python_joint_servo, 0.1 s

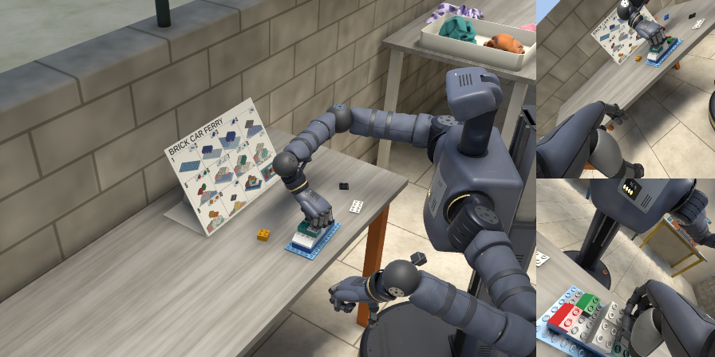R joints 90 18 -92 81 128 -88 -90, 441 0 65, -2 1 -100, -89 46 2, 0, tips 19 36 102, 20 52 102, 7 43 70, -10 40 62, -21 40 55. L joints 109 106 -88 119 111 -77 -25, 354 420 163, 1 0 -100, -77 64 0, 77, tips 15 -1 124, 24 -93 125, 6 -92 125, -10 -41 66, -21 -40 60. Torso joints 507. Base. Camera 472 1349 1177, 7 -82 -57, -100 -9 0
right.servo_j([1.566, 0.306, -1.598, 1.416, 2.238, -1.539, -1.579])
right.gripper.move(0.000)
right.move_thumb(0.019, 0.036, 0.102)
right.move_index(0.020, 0.052, 0.102)
right.move_middle(0.007, 0.043, 0.070)
right.move_ring(-0.010, 0.040, 0.062)
right.move_little(-0.021, 0.040, 0.055)
left.servo_j([1.911, 1.857, -1.531, 2.080, 1.945, -1.348, -0.437])
left.gripper.move(0.077)
left.move_thumb(0.015, -0.001, 0.124)
left.move_index(0.024, -0.093, 0.125)
left.move_middle(0.006, -0.092, 0.125)
left.move_ring(-0.010, -0.041, 0.066)
left.move_little(-0.021, -0.040, 0.060)
torso.move(0.507)
base.move(0.000, 0.000, 0.000)

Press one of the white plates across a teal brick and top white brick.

right.servo_j([1.547, 0.306, -1.608, 1.404, 2.225, -1.535, -1.597])
right.move_thumb(0.018, 0.035, 0.104)
right.move_index(0.020, 0.052, 0.105)
right.move_middle(0.007, 0.043, 0.067)
right.move_ring(-0.010, 0.040, 0.059)
right.move_little(-0.021, 0.040, 0.053)
left.servo_j([1.910, 1.847, -1.530, 2.073, 1.944, -1.350, -0.434])
left.gripper.move(0.076)
left.move_ring(-0.010, -0.041, 0.065)
torso.move(0.506)
